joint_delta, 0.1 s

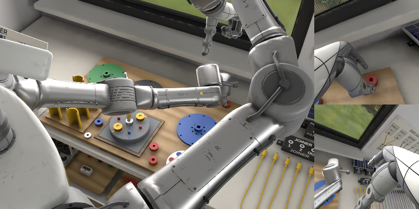R joints 102 26 -64 72 -114 88 -115, 677 97 473, 0 0 -100, 100 0 0, 71, tips 9 -10 133, 17 108 136, 7 47 81, -11 43 72. L joints 54 9 -30 31 3 -47 77, 877 200 56, 17 -19 -97, -81 -59 -3, 26, tips 14 -21 134, 16 -80 135, 6 -46 79, -11 -44 71. Torso joints 827. Camera 39 -471 1086, 42 56 -72, 80 -60 0

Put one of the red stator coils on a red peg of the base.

R500500500500500500500501t500500500i500505499m500500500r500500500 L498497498494497506504498t500498500i500503500m500500500r500500500
